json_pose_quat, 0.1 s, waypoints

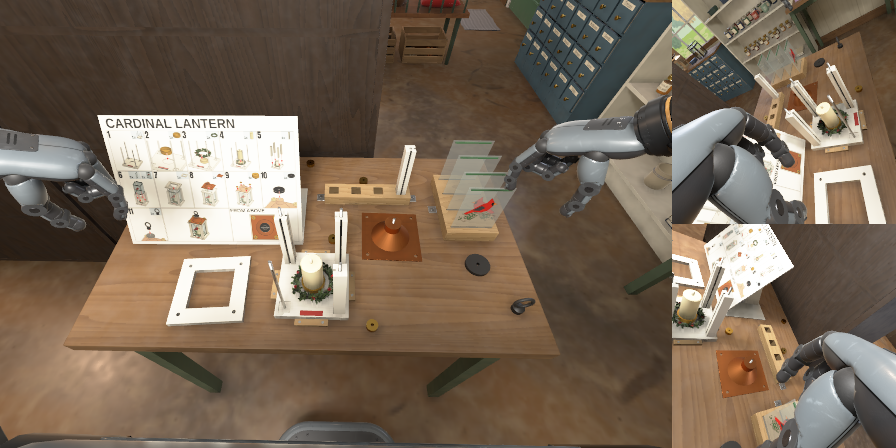R 451 -299 1155, -1 0 -100, 71 70 -1, 44, tips 17 3 123, 27 84 125, 6 44 75, -13 40 67. L 385 331 1169, 0 0 -100, -50 86 0, 20, tips 17 -21 123, 26 -72 124, 6 -43 75, -13 -40 67. Base. Head 1 53. Camera 124 1 1498, 60 1 -80, 2 -100 0
{"right": {"position": [0.451, -0.299, 1.155], "rotation": [0.007, -0.385, -0.923, 0.000], "gripper": 0.044, "thumb": [0.017, 0.003, 0.123], "index": [0.027, 0.084, 0.125], "middle": [0.006, 0.044, 0.075], "ring": [-0.013, 0.040, 0.067]}, "left": {"position": [0.385, 0.331, 1.169], "rotation": [0.000, -0.261, 0.965, 0.000], "gripper": 0.020, "thumb": [0.017, -0.021, 0.123], "index": [0.026, -0.072, 0.124], "middle": [0.006, -0.043, 0.075], "ring": [-0.013, -0.040, 0.067]}, "base": [0.000, 0.000, 0.000], "head": [0.016, 0.921]}

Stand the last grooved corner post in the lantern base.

{"right": {"position": [0.545, -0.250, 1.120], "rotation": [0.003, -0.548, -0.837, -0.003], "gripper": 0.030, "thumb": [0.017, 0.013, 0.124], "index": [0.027, 0.077, 0.125], "middle": [0.006, 0.043, 0.075], "ring": [-0.013, 0.040, 0.066]}, "left": {"position": [0.385, 0.330, 1.169], "rotation": [-0.001, -0.255, 0.967, -0.002], "middle": [0.006, -0.044, 0.074], "ring": [-0.013, -0.040, 0.066]}, "base": [0.000, 0.000, 0.001]}
